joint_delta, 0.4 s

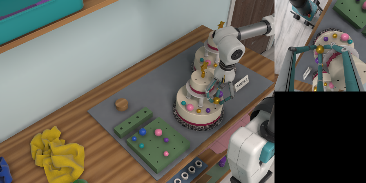R joints 121 64 -102 136 -76 89 -111, 323 -193 161, 6 0 -100, 100 2 6, 29, tips 0 -22 199, 18 10 200, -18 10 200. Torso joints 313. Camera -177 645 1158, 56 -44 -71, -65 -76 -4

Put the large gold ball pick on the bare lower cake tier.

R486502494505481490503485t500504499i495496499m505497498
